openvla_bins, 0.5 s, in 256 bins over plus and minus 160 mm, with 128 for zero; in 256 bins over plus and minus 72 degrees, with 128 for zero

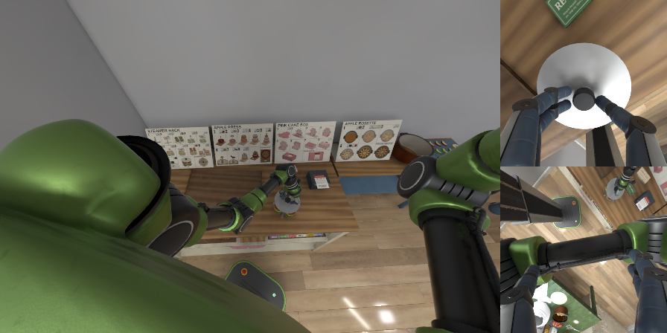R 300 107 176, 0 59 81, 54 -68 49, 126, tips 0 -75 146, 12 74 147, -12 74 147. L 220 192 970, -2 59 81, 73 56 -39, 35, tips 0 26 146, 12 -26 147, -12 -25 147. Base. Head 33 54. Camera 1819, 0 -59 -81

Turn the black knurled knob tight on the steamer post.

128 128 128 128 128 128 255 128 128 128 128 128 128 128 128 128 129 127 127 128 112 105 16 128 114 123 128 139 125 128 140 125 128 128 128 128 128
